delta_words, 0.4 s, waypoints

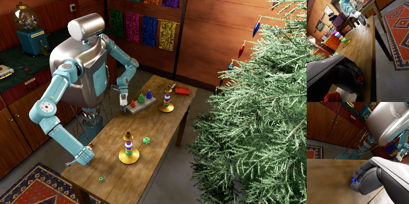R -320 995 631, 0 100 0, -23 0 97, 11, tips 15 33 124, 24 59 126, 6 60 125. L -169 995 1071, 0 100 0, -23 0 97, 12, tips 15 -33 124, 24 -60 125, 6 -60 125. Base. Camera 1010, 4 64 77, 100 -6 0

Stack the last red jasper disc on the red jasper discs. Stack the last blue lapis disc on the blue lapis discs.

R right 20 up 40 away 28 tipaway 0 close 11t500506499i499497499m500498499 L right 20 up 57 away 8 tipaway 0 close 12t501494499i500501499m500502499 B500500500
